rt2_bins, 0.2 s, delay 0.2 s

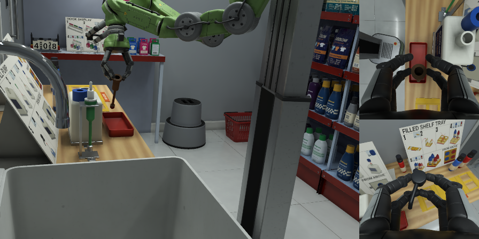R 621 -220 311, 76 -13 -63, -17 -98 0, 23, tips 18 -19 147, 18 20 145, -18 5 141, -18 -5 141. L 520 1 205, -7 37 -93, 98 18 0, 24, tips 18 20 146, 18 -20 147, -18 -23 147, -18 23 147. Base. Camera 538 1360 490, -18 -94 -31, -98 16 8

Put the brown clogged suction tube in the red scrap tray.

0 128 128 128 128 128 128 238 128 128 128 128 128 128 128 128 128 128 128 128 127 127 113 128 128 128 205 128 128 128 128 128 128 128 129 128 128 127 128 128 128 128
